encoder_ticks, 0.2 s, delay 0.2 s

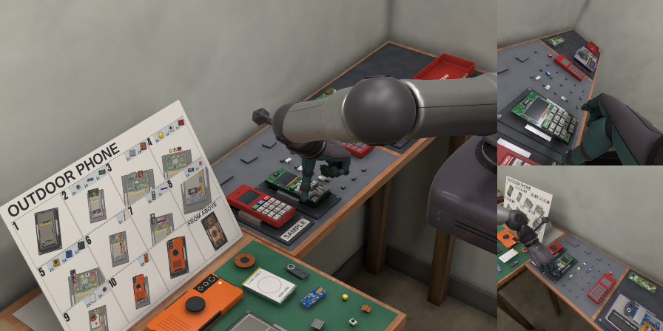R joints -74 72 -60 110 35 47 92, 423 63 61, 1 0 -100, -3 -100 0, 61, tips 16 -5 125, 15 99 126, 6 43 74, -10 40 66, -22 39 60. Torso joints 758. Base. Camera -335 1189 1071, 52 -62 -58, -78 -63 -2
1211,2865,1363,3304,2445,2585,3096,61,16,-5,125,15,99,126,6,43,74,-10,40,66,-22,39,60,758,0,0,2048

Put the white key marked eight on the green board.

1211,2865,1363,3304,2445,2586,3096,69,15,-12,123,15,105,123,6,43,75,-10,40,66,-21,39,60,758,0,0,2048
